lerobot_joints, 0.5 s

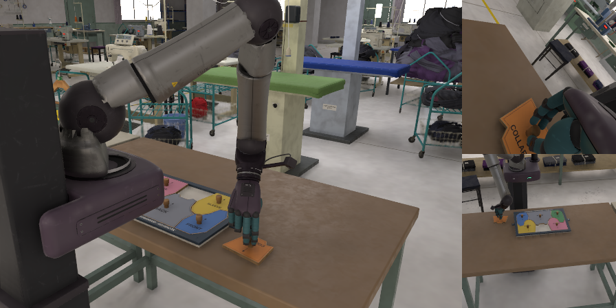R joints 38 62 29 105 124 -67 2, 358 -162 35, -1 0 -100, -88 -48 1, 15, tips 15 31 125, 24 61 126, 6 62 125, -10 40 66, -22 39 59. Torso joints 763. Base. Camera -372 -614 554, 77 54 -33, 58 -81 1
{"j1.pos": 38.1, "j2.pos": 61.6, "j3.pos": 29.3, "j4.pos": 105.3, "j5.pos": 123.6, "j6.pos": -67.3, "j7.pos": 1.7, "grip.pos": 16, "thumb_x.pos": 15.3, "thumb_y.pos": 31.5, "thumb_z.pos": 124.7, "index_x.pos": 23.6, "index_y.pos": 60.6, "index_z.pos": 125.9, "middle_x.pos": 5.9, "middle_y.pos": 62.2, "middle_z.pos": 125.3, "ring_x.pos": -9.9, "ring_y.pos": 40.0, "ring_z.pos": 66.1, "little_x.pos": -21.7, "little_y.pos": 39.1, "little_z.pos": 59.2, "t1.pos": 763.3, "forward.pos": 0.0, "left.pos": 0.0, "turn_left.pos": 0.0}

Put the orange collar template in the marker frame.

{"j1.pos": 37.8, "j2.pos": 62.5, "j3.pos": 28.9, "j4.pos": 105.0, "j5.pos": 123.1, "j6.pos": -66.7, "j7.pos": 2.1, "grip.pos": 0, "thumb_x.pos": 16.2, "thumb_y.pos": 47.5, "thumb_z.pos": 119.5, "index_x.pos": 22.2, "index_y.pos": 49.9, "index_z.pos": 123.1, "middle_x.pos": 5.9, "middle_y.pos": 54.9, "middle_z.pos": 122.8, "ring_x.pos": -9.9, "ring_y.pos": 40.0, "ring_z.pos": 63.2, "little_x.pos": -20.7, "little_y.pos": 39.1, "little_z.pos": 56.2, "t1.pos": 763.3, "forward.pos": -0.1, "left.pos": -0.1, "turn_left.pos": 0.0}
